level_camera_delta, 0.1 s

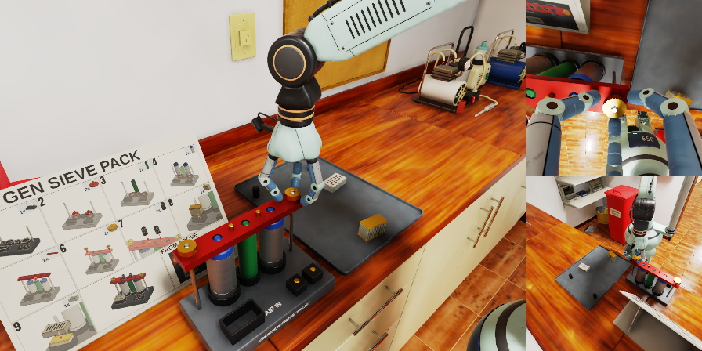R 50 375 509, 0 100 1, 96 0 27, 40, tips 0 -28 147, 24 13 147, -24 14 147. Base. Camera 570, -1 55 83, 100 2 0

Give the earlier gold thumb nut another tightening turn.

R500486500500499500499t500500500i500500500m500500500 B500500500
